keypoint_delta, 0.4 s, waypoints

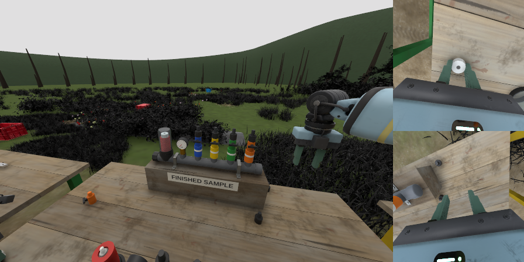R 382 271 385, 1 100 0, 95 -1 -32, 45. L -595 484 220, 1 100 1, 98 0 -21, 29. Base. Camera 501, 0 37 93, 100 0 0

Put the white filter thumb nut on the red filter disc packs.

R500500500 L517469502472500506529500494 B500500500
